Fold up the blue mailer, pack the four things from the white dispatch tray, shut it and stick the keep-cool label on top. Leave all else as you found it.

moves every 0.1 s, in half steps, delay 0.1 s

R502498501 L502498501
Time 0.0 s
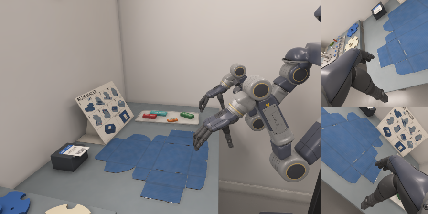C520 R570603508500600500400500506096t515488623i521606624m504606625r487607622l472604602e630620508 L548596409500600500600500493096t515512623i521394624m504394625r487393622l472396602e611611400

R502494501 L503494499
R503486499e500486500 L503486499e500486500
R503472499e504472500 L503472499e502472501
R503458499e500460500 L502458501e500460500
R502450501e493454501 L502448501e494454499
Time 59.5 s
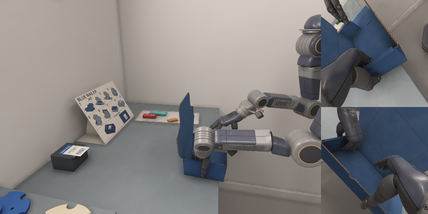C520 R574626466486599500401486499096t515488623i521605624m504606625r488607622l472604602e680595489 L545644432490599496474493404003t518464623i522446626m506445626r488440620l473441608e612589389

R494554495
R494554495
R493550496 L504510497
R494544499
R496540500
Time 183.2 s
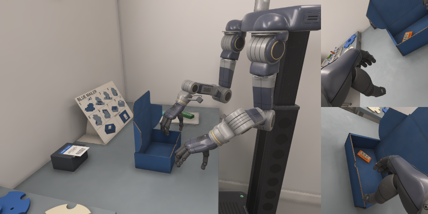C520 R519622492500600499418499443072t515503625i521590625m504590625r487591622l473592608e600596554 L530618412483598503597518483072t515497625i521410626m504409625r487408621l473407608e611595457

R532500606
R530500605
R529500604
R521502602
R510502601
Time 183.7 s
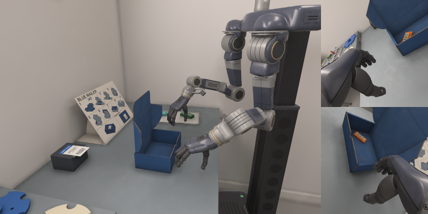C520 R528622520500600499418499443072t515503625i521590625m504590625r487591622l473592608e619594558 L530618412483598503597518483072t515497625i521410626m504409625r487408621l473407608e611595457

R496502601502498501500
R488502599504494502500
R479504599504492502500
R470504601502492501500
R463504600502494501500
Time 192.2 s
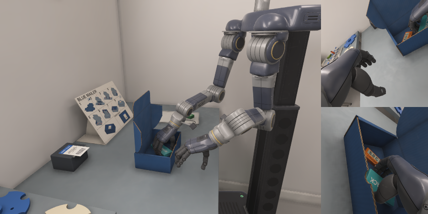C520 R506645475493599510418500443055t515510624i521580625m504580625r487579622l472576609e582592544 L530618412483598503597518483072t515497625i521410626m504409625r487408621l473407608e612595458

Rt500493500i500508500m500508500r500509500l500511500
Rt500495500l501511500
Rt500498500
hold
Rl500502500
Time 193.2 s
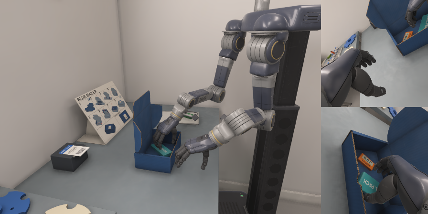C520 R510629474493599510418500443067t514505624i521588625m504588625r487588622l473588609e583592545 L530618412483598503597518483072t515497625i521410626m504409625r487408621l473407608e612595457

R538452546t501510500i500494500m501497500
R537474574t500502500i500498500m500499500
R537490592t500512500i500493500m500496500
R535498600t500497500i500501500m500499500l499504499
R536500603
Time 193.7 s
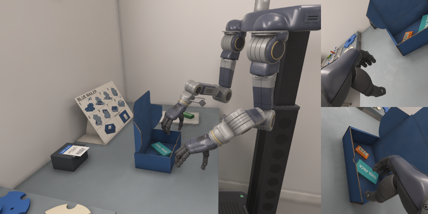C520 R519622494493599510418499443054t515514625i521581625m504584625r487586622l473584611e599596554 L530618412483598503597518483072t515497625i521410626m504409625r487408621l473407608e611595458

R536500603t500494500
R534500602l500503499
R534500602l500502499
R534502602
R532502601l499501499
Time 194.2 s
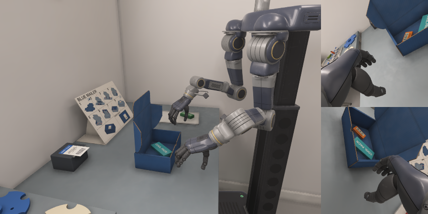C520 R529622522493599510418500443061t515508625i521584625m504585625r487586622l473585610e622594559 L530618412483598503597518483072t515497625i521410626m504409625r487408621l473407608e611595457

R530502600
R529504602501498498500
R528506601e534488490
R527506603498498499500l500503499
R527508603l499504499
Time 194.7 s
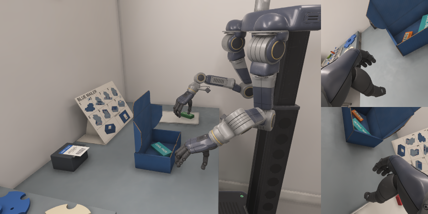C520 R537623550493599509419499442061t515508625i521584625m504585625r487586622l473584611e634590556 L530618412483598503597518483072t515497625i521410626m504409625r487408621l473407608e611595457

R527510603499496497500
R525514602498490495500
R525518602496486494500l499503499
R522522603495486493500l500502499
R522524603495484493500
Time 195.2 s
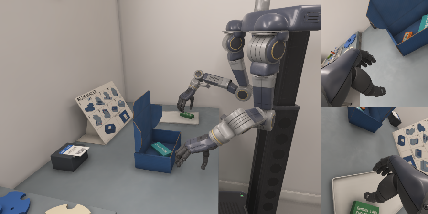C520 R544628578496600504424500435061t515508625i521584625m504585625r487585622l473586610e622594551 L530618412483598503597518483072t515497625i521410626m504409625r487408621l473407608e611595457

R525524602493482492500
R521518575495486493500l499502499
R508508533l499503499
Rl499503499
hold
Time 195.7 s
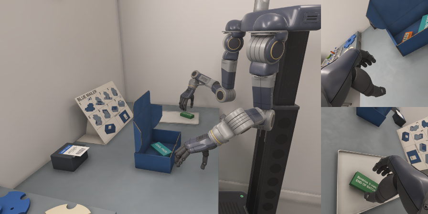C520 R548632594499600500431500428061t515508625i521584625m504585625r487585622l473584611e599596552 L529618412483598503597518483072t515497625i521410626m504409625r487408621l473407608e611595457

R503498499l499503499
R502514501l499504499
R500540500
R501556498
R501560498l499503499
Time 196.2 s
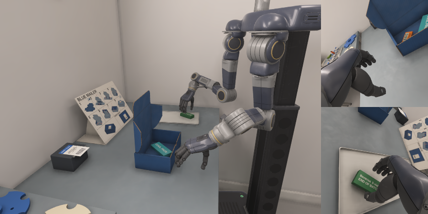C520 R548639594500600500431500428061t515508625i521584625m504585625r487585622l473587610e601596551 L530618412483598503597518483072t515497625i521410626m504409625r487408621l473407608e611595457

R501546498
R503520499
hold
hold
Rt500504500i500495500m500495500r500495500l500500499
Rl500500499
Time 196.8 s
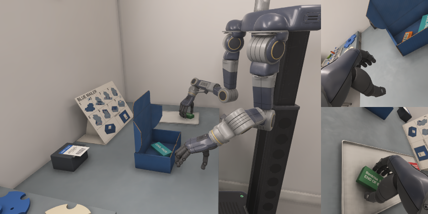C520 R548645593500600500431500428061t515508625i521584625m504585625r487585622l473586610e603596551 L530618412483598503597518483072t515497625i521410626m504409625r487408621l473407608e611595457

R503500499i500495500m500495500r500495500l500500499
Rt500504500i500495500m500495500r500495500l499502498
Rt500504500i500495500m500495500r500495500l499503498
Ri500495500m500495500r500495500l499505498
Rt500504500i500495500m500495500r500495500l499506499
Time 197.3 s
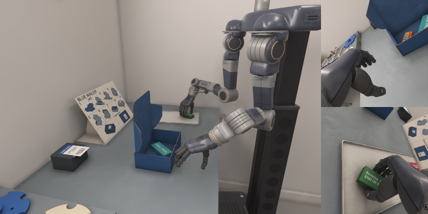C520 R548645593500600501431500428047t515514625i521576625m504576625r487577622l473585609e603596551 L530618412483598503597518483072t515497625i521410626m504409625r487408621l473407608e611595457

Rt500504500i500495500m500495500r500495500
Rt500504500i500495500m500495500r500495500l500502500
Ri500499500m500499500r500494500l500499500
Rt500510498i500497499m500499499r500496500
Rt501517497i500494499m500498499r500498499
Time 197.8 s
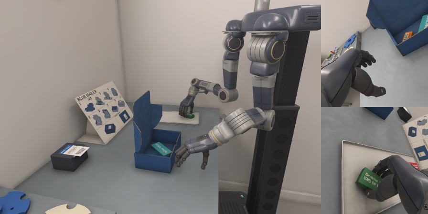C520 R548645593500600501431500428041t515515625i521572626m504572626r487571622l472589609e603596551 L530618412483598503597518483072t515497625i521410626m504409625r487408621l473407608e611595457

R501480498t500519496i500492498m500496498r501497499l500498500
R500448496t500519496i500490498m500495498
R496434480500502500500m500494499r501497499
R489442454500508500500l500498500
R484456429500512500500
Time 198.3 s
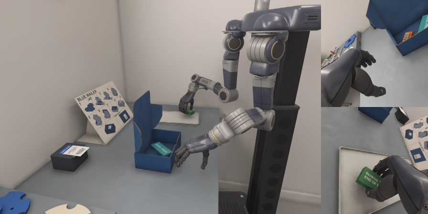C520 R547635590500600501430501429039t516518624i521572625m504572625r488571622l472587609e608596551 L530618412483598503597518483072t515497625i521410626m504409625r487408621l473407608e611595457

R481468412499516502500
R480474405497516501500
R479476402497516501500l500498500
R478478402499512502500
R478482402499508502500t499517497
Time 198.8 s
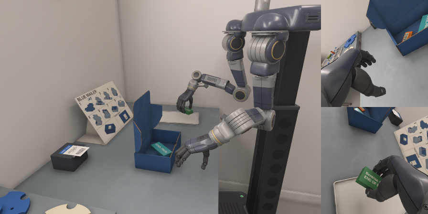C520 R542627568500600501421501439039t516518624i521572625m504572626r488571622l472585609e626593553 L530618412483598503597518483072t515497625i521410626m504409625r487408621l473407608e611595457

R477484403
R479488404l500499500
R478490402499502502500
R476490401497504501500
R475492402
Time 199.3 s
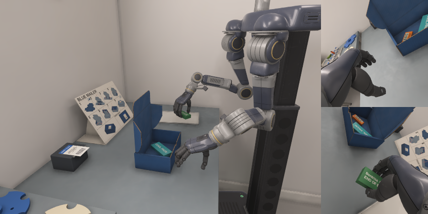C520 R534623538500600501418500442039t516518624i521572625m504572625r488571622l472582609e626592559 L530618412483598503597518483072t515497625i521410626m504409625r487408621l473407608e611595457

R474494404l500498500
R471496405
R471498405
R471498405
R470496404t498518496r500498500l500498500
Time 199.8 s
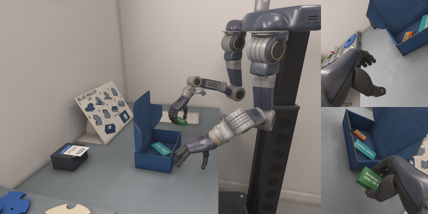C520 R525622511500600500418500443039t516518624i521572625m504572625r488571622l472580609e610596557 L530618412483598503597518483072t515497625i521410626m504409625r487408621l473407608e611595457

R470498404
R471498405
R471498405
R470498404t500518497r500496499l500498500
R477498426
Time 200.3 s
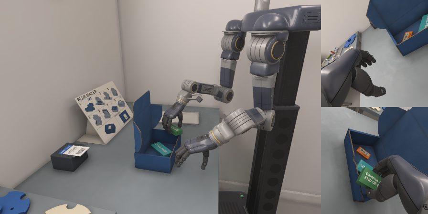C520 R516622485500600500418500443039t515518624i521572625m504572626r487572622l472579609e590594548 L530618412483598503597518483072t515497625i521410626m504409625r487408621l473407608e612595457

R492496467
R502498496
hold
Rl500499500
hold
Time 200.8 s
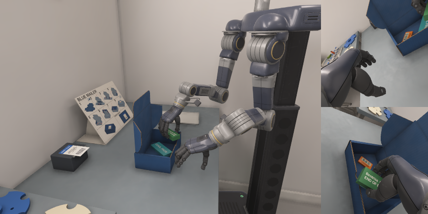C520 R514622477500600500418500443039t515518624i521572625m504572626r487572622l472577609e587593546 L530618412483598503597518483072t515497625i521410626m504409625r487408621l473407608e612595458

hold
R500498504
Rt501518496m501494498l500498500
hold
hold
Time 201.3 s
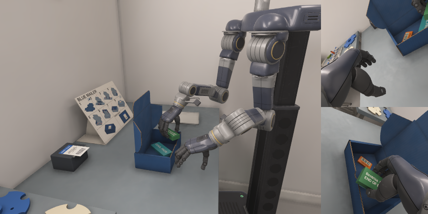C520 R514622478500600500418500443039t515518624i521572625m504572625r487572622l472575609e587594546 L530618412483598503597518483072t515497625i521410626m504409625r487408621l473407608e611595458

R470506510
R443514516
R443528516
R461544512
R480554508
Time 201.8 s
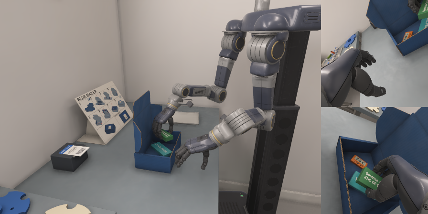C520 R503627481500600500418500443039t516518624i521572625m505572625r487571622l472574609e582592545 L529618412483598503597518483072t515497625i521410626m504409625r487408621l473407608e611595457

R494556504
R501550503
R501540503t500513498i500493499m500496499r500498499l500499500
R501522503t500505500i500498500m500499500r500499500
Rt500499500i500501500m500501500r500501500l500501500
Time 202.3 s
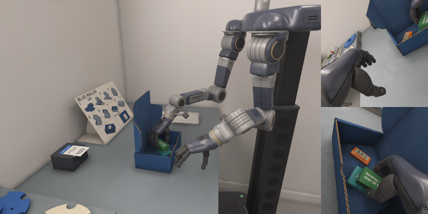C520 R501641481500600500418500443039t516518624i521572625m505572625r487571622l472574609e583592545 L530618412483598503597518483072t515497625i521410626m504409625r487408621l473407608e612595458

Rt500498500i500502500m500502500r500502500l500503500
Rt500497500i500503500m500503500r500504500l500505500
Rt500496500i500504500m500504500r500505500l500505500
Rt500494500i500508500m500509500r500510500l501507500
Rt499496500
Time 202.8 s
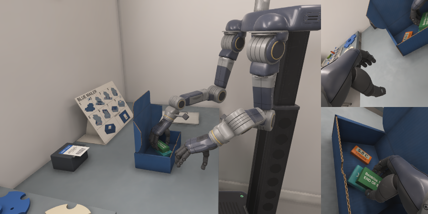C520 R501641481500600500418500443048t516513625i521576626m504576626r487576622l472579609e583592545 L530618412483598503597518483072t515497625i521410626m504409625r487408621l473407608e612595458

Rt499498500i500505500l500504500
Rl499503500
R504494500t500501500i500501500
R514464498l500501500
R527432496
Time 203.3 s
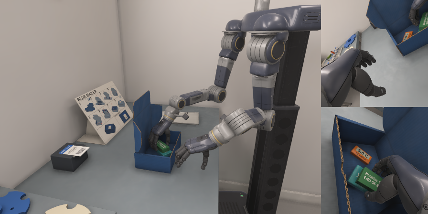C520 R502640481500600500418500443057t515511625i521582626m504583626r487583622l472585609e584593546 L530618412483598503597518483072t515497625i521410626m504409625r487408621l473407608e611595458

R547424495
R563432500t500498500i500503500m500502500r501502500l500502500
R562454529
R551472559l500502500
R542488586r500501500
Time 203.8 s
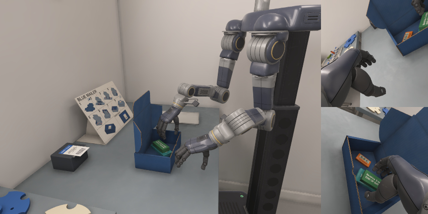C520 R514624482499600500418499443059t515510625i521584626m504584626r488585622l472587609e590594548 L530618412483598503597518483072t515497625i521410626m504409625r487408621l473407608e611595458

R537496599501500498500t500499500
R535500605
R533500604
R529502602
R524502599
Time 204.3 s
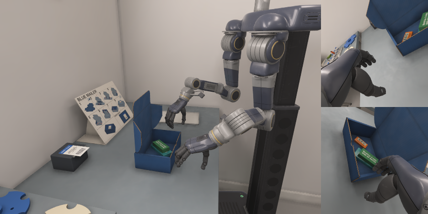C520 R525622511500600500418500443061t515509625i521585625m504585626r488586622l472588609e614595558 L530618412483598503597518483072t515497625i521410626m504409625r487408621l473407608e611595457

R512502598
R498502597502498501500
R482502594504496502500
R469502589503494504500
R453502586504492504500
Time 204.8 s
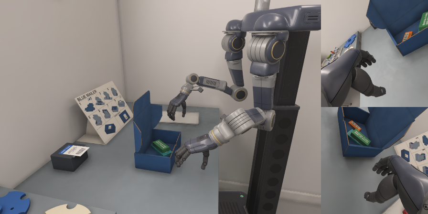C520 R525622535499600501419499442061t515509625i521585625m504585626r488586622l472588609e618595556 L530618412483598503597518483072t515497625i521410626m504409625r487408621l473407608e611595457

R442504585504492504500
R438504583503492504500
R438506583504490506500
R439508581506484510500
R443510579511474514500
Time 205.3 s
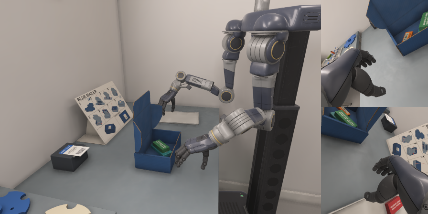C520 R508624561493600503425497434061t515509625i521585625m504585626r488586622l472588609e594595554 L530618412483598503597518483072t515497625i521410626m504409625r487408621l473407608e611595457

R446512576514464521500e423486511
R448514572516456526500
R449516571517452529500
R449518575520450528500
R450518573520450528500
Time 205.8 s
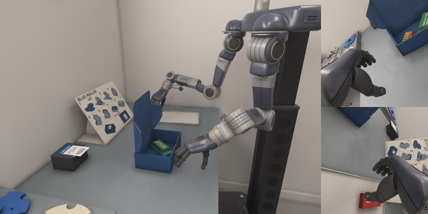C520 R492628582470595509457495410061t515509625i521585625m504585626r488586622l472588609e574590561 L530618412483598503597518483072t515497625i521410626m504409625r487408621l473407608e611595458

R453516568516454526500
R472508542510472516500
hold
R503500499
R504498497
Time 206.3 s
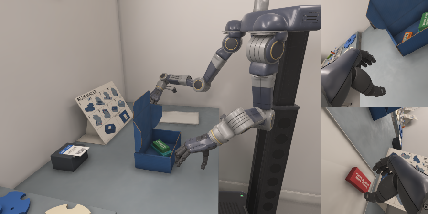C520 R483631594454588508483499401061t515509625i521585625m504585626r488586622l472588609e566584570 L530618413483598503597518483072t515497625i521410626m504409625r487408621l473407608e612595458

hold
hold
R501500498
R502500496
hold
